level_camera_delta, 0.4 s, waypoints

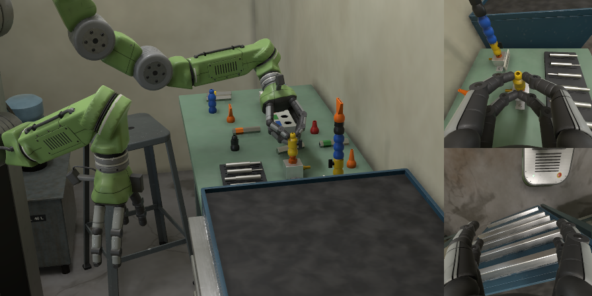R -220 707 1190, 0 100 0, 22 0 98, 126, tips 18 -74 147, 18 74 147, -18 74 147, -18 -74 147. L 140 736 1700, 23 61 -76, -97 11 -21, 10, tips 18 13 146, 18 -13 146, -18 -5 145, -18 5 145. Base. Camera 835, -2 41 91, 100 5 0

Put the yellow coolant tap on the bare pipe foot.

R500500500500500500500 L500509500500500499497t500500500i500500500m500500500r500500500 B500499500
